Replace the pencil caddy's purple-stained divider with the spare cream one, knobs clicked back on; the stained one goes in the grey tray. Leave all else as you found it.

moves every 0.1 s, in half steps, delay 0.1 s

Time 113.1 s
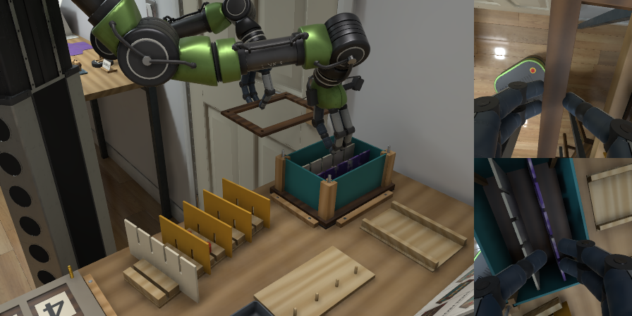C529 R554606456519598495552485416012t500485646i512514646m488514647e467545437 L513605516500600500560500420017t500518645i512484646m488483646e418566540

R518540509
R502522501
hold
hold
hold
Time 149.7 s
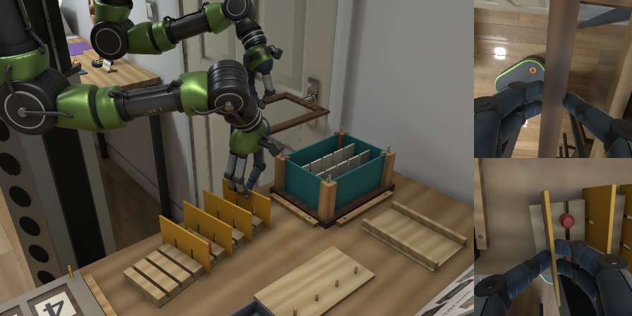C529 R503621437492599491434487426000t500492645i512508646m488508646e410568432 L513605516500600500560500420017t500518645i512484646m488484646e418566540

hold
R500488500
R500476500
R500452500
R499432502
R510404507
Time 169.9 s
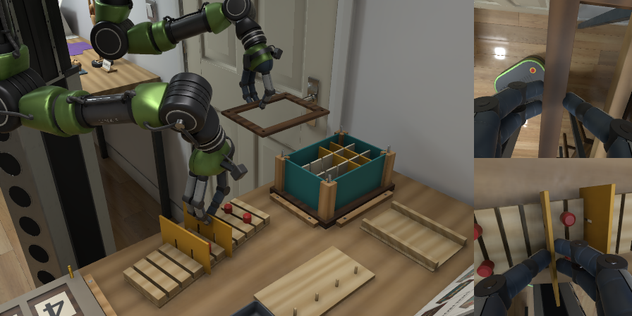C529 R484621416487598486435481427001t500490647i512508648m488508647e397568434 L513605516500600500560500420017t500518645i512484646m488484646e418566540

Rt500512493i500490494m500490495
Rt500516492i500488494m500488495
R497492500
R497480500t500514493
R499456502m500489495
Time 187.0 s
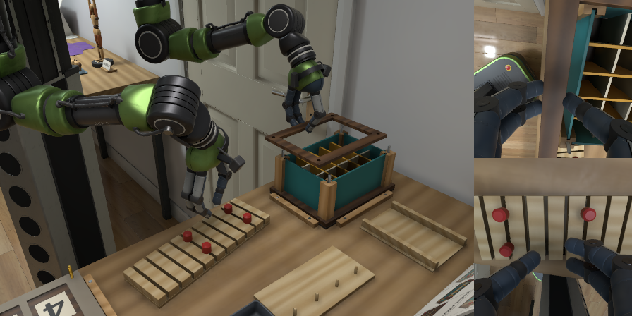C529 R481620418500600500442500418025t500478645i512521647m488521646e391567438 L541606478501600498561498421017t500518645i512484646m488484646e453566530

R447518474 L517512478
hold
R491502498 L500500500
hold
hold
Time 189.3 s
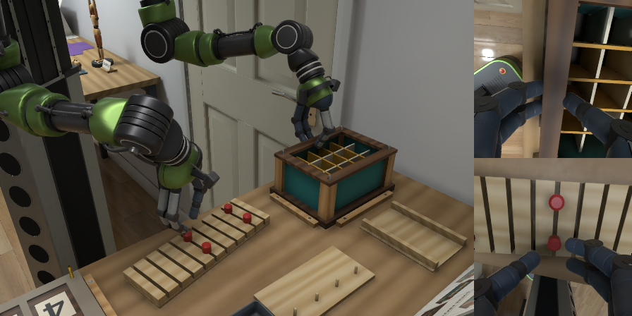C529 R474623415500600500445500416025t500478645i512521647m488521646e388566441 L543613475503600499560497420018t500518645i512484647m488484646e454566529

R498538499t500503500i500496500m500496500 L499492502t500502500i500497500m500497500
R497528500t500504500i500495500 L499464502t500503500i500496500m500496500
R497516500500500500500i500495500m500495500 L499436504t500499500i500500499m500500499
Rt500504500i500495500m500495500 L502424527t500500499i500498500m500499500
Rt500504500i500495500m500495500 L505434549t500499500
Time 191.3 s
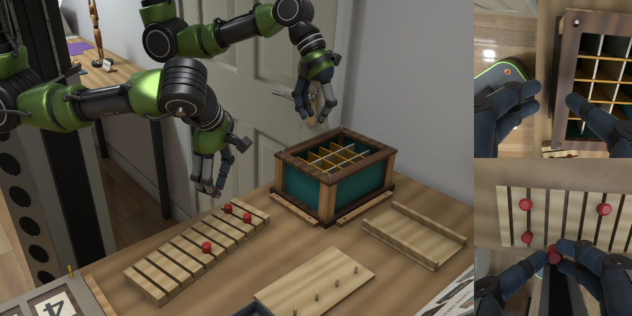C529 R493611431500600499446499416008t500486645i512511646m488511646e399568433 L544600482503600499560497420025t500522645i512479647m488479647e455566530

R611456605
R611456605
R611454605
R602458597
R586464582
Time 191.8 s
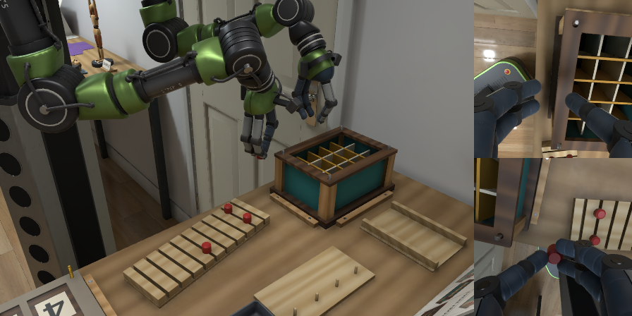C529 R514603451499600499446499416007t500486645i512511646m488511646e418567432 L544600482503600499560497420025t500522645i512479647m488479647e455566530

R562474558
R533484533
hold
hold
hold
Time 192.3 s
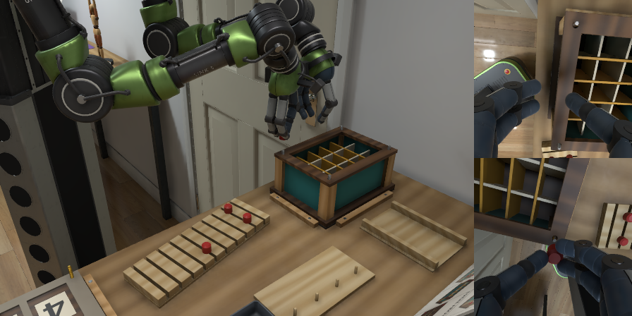C529 R524599461500600500445500416007t500486645i512511646m488511646e431564435 L544600482503600499560497420025t500522645i512479647m488479647e455566530

hold
hold
hold
R498500499
R498500499
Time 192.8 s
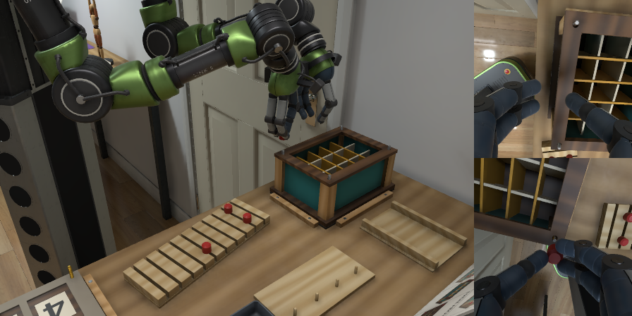C529 R524599461500600500445500416007t500486645i512511646m488511646e431564435 L544600482503600499560497420025t500522645i512479647m488479647e455566530

hold
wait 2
R498510499501500498500
R498520499502500497500
R497528498504500495500
R496530499504500495500
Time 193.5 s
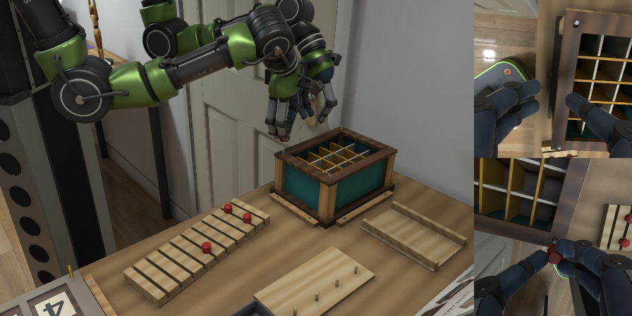C529 R525601460501600500445501416007t500486645i512511646m488511646e431564435 L544600482503600499560497420025t500522645i512479647m488479647e455566530

R497526500
R497522500
R497520500
R497518500
hold
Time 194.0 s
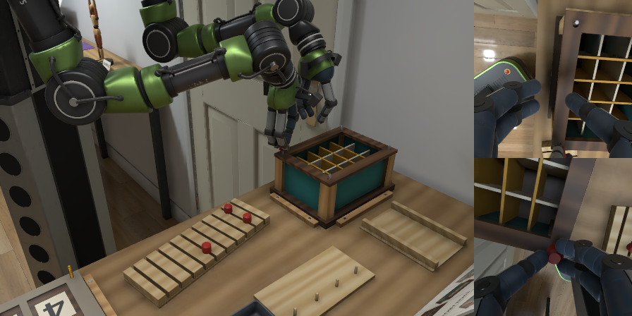C529 R525607460502600502445503416007t500486645i512511646m488511646e428565435 L544600482503600499560497420025t500522645i512479647m488479647e455566530

hold
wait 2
R498500499
Rt500513495i500489496m500491497
R498506499t500519490i500484493m500485494
R497510500t500521489i500483492
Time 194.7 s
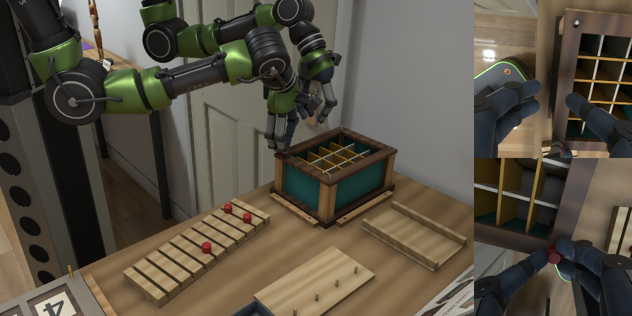C529 R525608460503600502446503416007t500487645i512511646m488511646e428565435 L544600482503600499560497420025t500522645i512479647m488479647e455566530

R497514500i500483492m500484493
R497518500
R498520499t500519491
R498522499
R498522499
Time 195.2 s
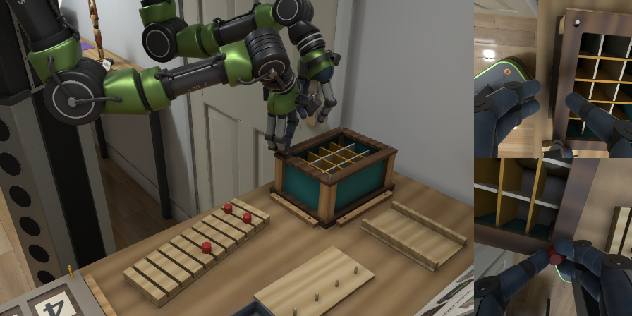C529 R525609460503600502446503416005t500488644i512510646m488511646e428565435 L544600482503600499560497420025t500522645i512479647m488479647e455566530

R497520498
R497512498
R497504498
R497496498
R497490498
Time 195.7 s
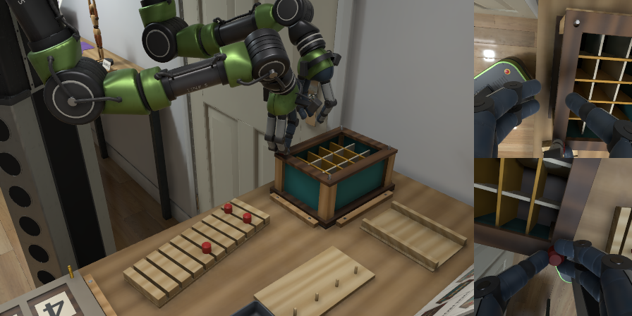C529 R525609460503600502446503416005t500488644i512510645m488511645e429565435 L544600482503600499560497420025t500522645i512479647m488479647e455566530

R497490498
hold
hold
hold
hold
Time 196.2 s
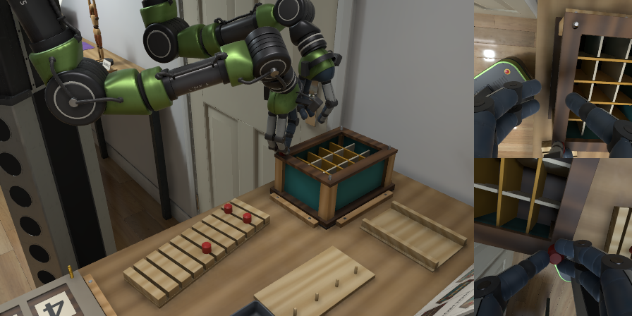C529 R525608460502600502446503416005t500488644i512511646m488511646e428565435 L545600482503600499560497420025t500522645i512479647m488479647e455566530

hold
Rt500510496i500491497m500491497
R496496502t500499500i500499500m500499500
Rt500498500i500501500m500501500
R497492500t500497500i500502499m500502499
R497468500t500497500i500503499m500504499
R495442496t500494500i500507499m500508499
R476436472t500495501i500508500m500508500
R454454442t500495501i500506500m500505500
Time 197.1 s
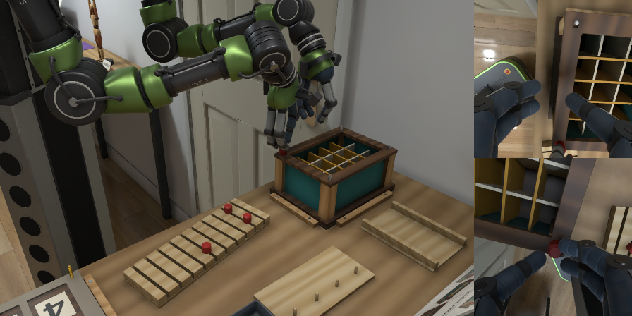C529 R525604460503600502446503416015t500483644i512515646m488516646e429565435 L544600482503600499560497420025t500522645i512479647m488479647e455566530

R430494411499500502500m500502501
R415530391
R408552381498500503500
R406562377
R404564378498500503500
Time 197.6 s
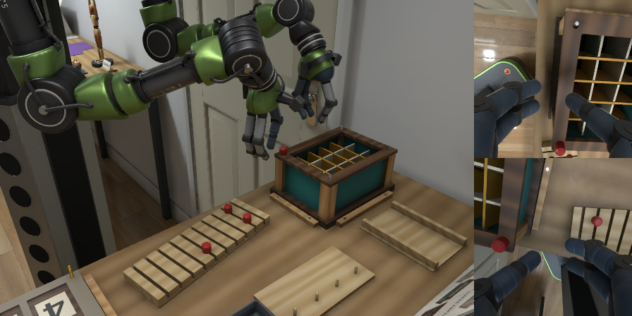C529 R510604440502600502445503416025t500479645i512521646m488521647e413568431 L544600482503600499560497420025t500522645i512479647m488479647e455566530

R406564380
R406564380498500503500
R409562382
R418556397498500503500
R433546416
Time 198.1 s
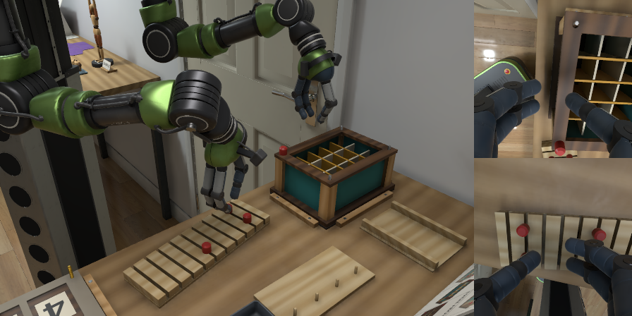C529 R493616417501600501445502416025t500478645i512521646m488521647e402568433 L544600482503600498560497420025t500522645i512479647m488479647e455566530

R457528447
hold
hold
hold
hold
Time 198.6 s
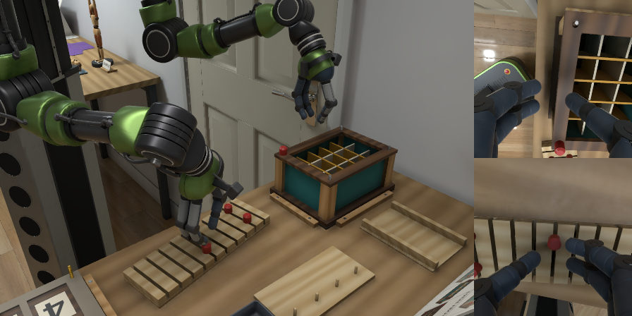C529 R484622406500600501445501416025t500478645i512521646m488521647e400568435 L544600482503600499560497420025t500522645i512479647m488479647e455566530

R499514502497500500500
R500528500
R499540502
R499538502t500503501i500497501m500495500
R499528502t500504501i500496501m500494500
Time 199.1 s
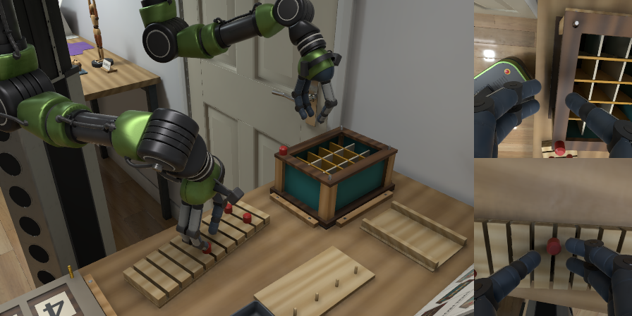C529 R484627406500600500445500416025t500478645i512521646m488521647e400568435 L544600482503600499560497420025t500522645i512479647m488479647e455566530

Rt500505500i500496500
R499506502t500506500i500494500m500494500
Rt500506500i500494500m500494500
Rt500506500i500495500m500494500
Rt500501500i500494500m500499500
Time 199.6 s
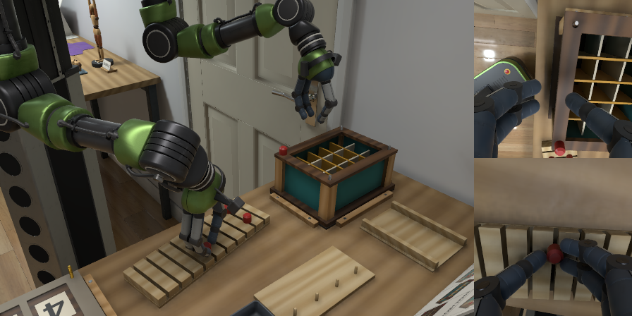C529 R484630406500600500445500416011t500486646i512514647m488513647e400568435 L544600482503600499560497420025t500522645i512479647m488479647e455566530

Rt500502499i500498499m500497499
Rt500507497i500496498m500494497
Rt500512495i500494497m500491496
Rt500511496m500492497
R499484502t500509496
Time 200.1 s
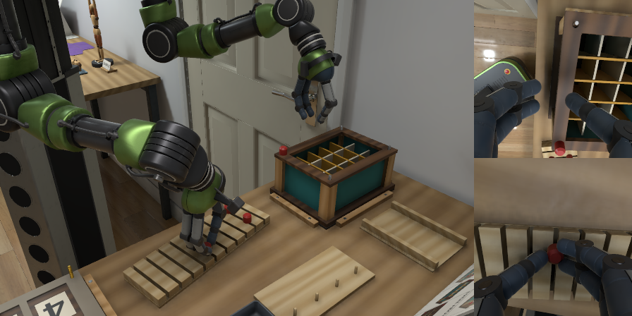C529 R484630406500600500445500416008t500487645i512513647m488512647e400568435 L544600482503600499560497420025t500522645i512479647m488479647e455566530

R499456502i500493497
R517430508
R547418521
R585422537
R612434551
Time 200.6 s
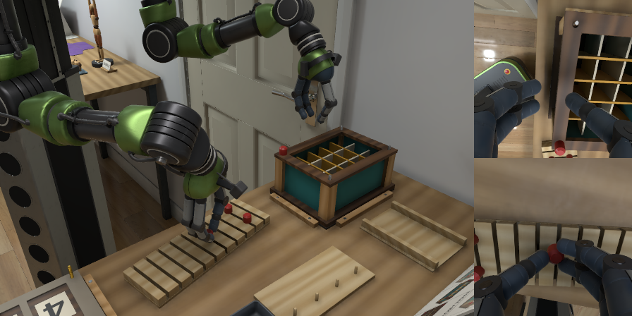C529 R487621407500600499445500416008t500488645i512513646m488512647e401568434 L544600482503600499560497420025t500522645i512479647m488479647e455566530

R629446559
R635452561t500509497m500491497
R636454562t500510496i500492497m500490496
R636454562t500511496i500491497
R635454564m500489496
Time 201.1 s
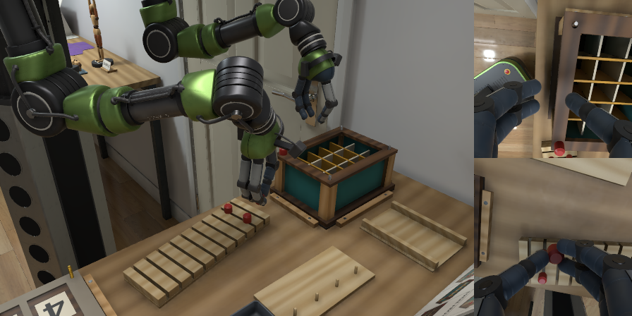C529 R513610418499600499446499416007t500487645i512513646m488512647e421566427 L545600482503600499560497420025t500522645i512479647m488479647e455566530

R635456564
R624458558
R606464549
R573474533498500499500
R538484519
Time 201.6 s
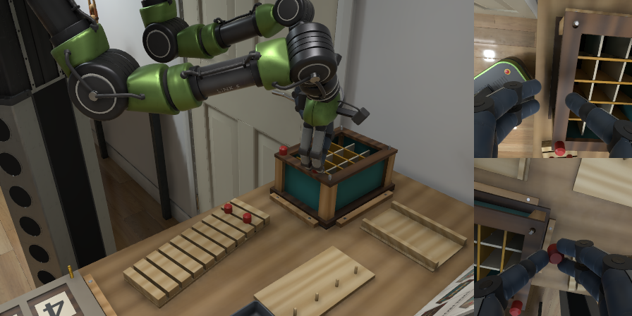C529 R542601432499600499446499416007t500488645i512512647m488512647e449557427 L545600482503600499560497420025t500522645i512479647m488479647e455566530

hold
hold
hold
hold
R500510500
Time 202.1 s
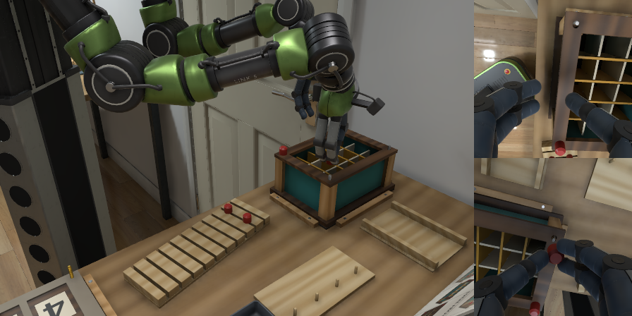C529 R545599433499600499445499416007t500488645i512512647m488512647e450556428 L544600482503600499560497420025t500522645i512479647m488479647e455566530

R500522500499500504500
R500530500498500506500
R500530500498500506500
R500528500
R499522502499500502500
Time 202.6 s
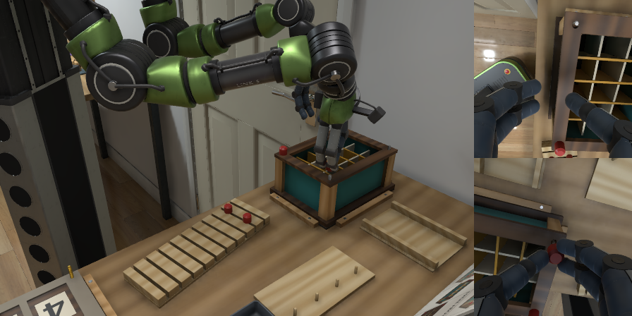C529 R545604433496600498446496416007t500488645i512512647m488512647e452555428 L544600482503600499560497420025t500522645i512479647m488479647e455566530

R499520502
R497516500
hold
hold
hold
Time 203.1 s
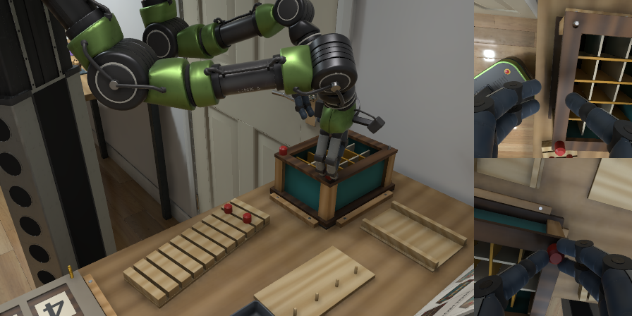C529 R545608433496600497446496416007t500488645i512512647m488511647e452555428 L544600482503600499560497420025t500522645i512479647m488479647e455566530

R497500500
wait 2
R497504500t500517492i500486494m500485493
R497510500t500522489i500482492m500481491
R497514500
R497518500
